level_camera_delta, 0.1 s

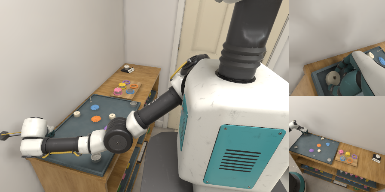R -444 614 536, -7 100 0, -39 -2 92, 19, tips 15 23 125, 15 70 126, 7 44 68, -10 41 61, -21 40 55. Base. Camera 650, 2 52 85, 100 -4 0

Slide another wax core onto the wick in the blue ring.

R501492501500500500485t501506499i500494499m500500498r499501498l500501498 B500500500
